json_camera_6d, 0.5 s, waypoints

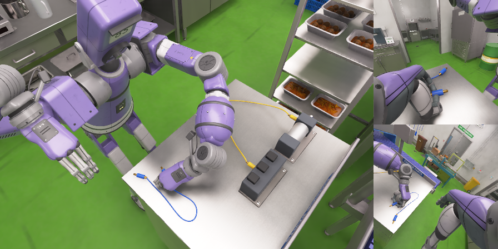R -265 81 613, 3 58 81, 79 48 -38, 96, tips 15 -12 123, 21 106 124, 4 106 125, -13 107 122. L -73 174 865, -26 22 94, 79 -51 34, 2, tips 18 -33 106, 19 -56 108, 6 -43 73, -10 -40 65. Base. Camera 1847, -3 -58 -81
{"right": {"position": [-0.265, 0.081, 0.613], "rotation": [0.615, -0.652, 0.443, 0.787, 0.484, -0.382], "gripper": 0.096, "thumb": [0.015, -0.012, 0.123], "index": [0.021, 0.106, 0.124], "middle": [0.004, 0.106, 0.125], "ring": [-0.013, 0.107, 0.122]}, "left": {"position": [-0.073, 0.174, 0.865], "rotation": [-0.559, -0.828, 0.041, 0.787, -0.515, 0.341], "gripper": 0.002, "thumb": [0.018, -0.033, 0.106], "index": [0.019, -0.056, 0.108], "middle": [0.006, -0.043, 0.073], "ring": [-0.010, -0.040, 0.065]}, "base": [0.000, 0.000, 0.000]}

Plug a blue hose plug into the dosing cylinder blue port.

{"right": {"position": [-0.265, 0.081, 0.613], "rotation": [0.615, -0.652, 0.442, 0.787, 0.484, -0.382], "gripper": 0.096, "thumb": [0.015, -0.012, 0.123], "index": [0.021, 0.106, 0.124], "middle": [0.004, 0.106, 0.125], "ring": [-0.013, 0.107, 0.122]}, "left": {"position": [-0.069, 0.160, 0.849], "rotation": [-0.581, -0.813, 0.039, 0.784, -0.545, 0.298], "gripper": 0.000, "thumb": [0.019, -0.044, 0.101], "index": [0.021, -0.045, 0.101], "middle": [0.007, -0.044, 0.067], "ring": [-0.010, -0.040, 0.060]}, "base": [0.000, 0.000, 0.000]}
